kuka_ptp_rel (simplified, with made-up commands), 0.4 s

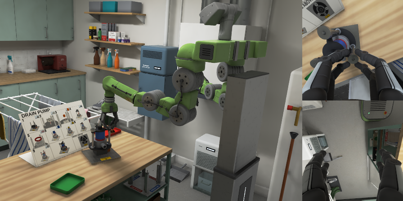R joints 27 -13 97 28 123 144 6, 466 -393 210, 0 0 -100, 0 100 0, 126, tips 18 -74 147, 18 74 147, -18 74 147, -18 -74 147. L joints 8 4 84 14 134 129 -168, 566 263 178, 0 0 -100, -41 -91 0, 12, tips 20 12 146, 18 -15 147, -18 -14 146, -18 13 147. Torso joints 828. Base. Camera -624 1213 759, 65 -71 -26, -73 -68 5

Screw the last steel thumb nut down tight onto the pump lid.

R: PTP_REL {A1 -0.27, A2 0.05, A3 -0.01, A4 -0.02, A5 -0.14, A6 0.05, A7 0.19}
L: PTP_REL {A1 0.18, A2 0.36, A3 -0.40, A4 -0.11, A5 0.17, A6 -0.15, A7 -0.07}
L: GRIP(73.1)
L: SET_thumb({thumb_x -0.4, thumb_y 11.0, thumb_z -1.1})
L: SET_index({index_x 0.0, index_y -13.6, index_z -1.3})
L: SET_middle({middle_x 0.0, middle_y -8.7, middle_z -0.8})
L: SET_ring({ring_x 0.0, ring_y 11.7, ring_z -0.7})
SET_base({forward 0.0, left -0.1, turn_left -0.05})
